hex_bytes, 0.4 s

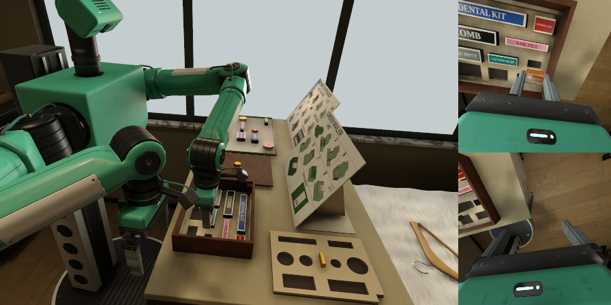R -134 435 390, 1 100 0, -19 1 -98, 110. L -35 549 592, 2 100 1, -10 1 -100, 36. Base. Camera 1469, 2 49 87, 100 -4 0

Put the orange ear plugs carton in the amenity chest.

8008008008008008000007F4806A467E67CF800B70800800800
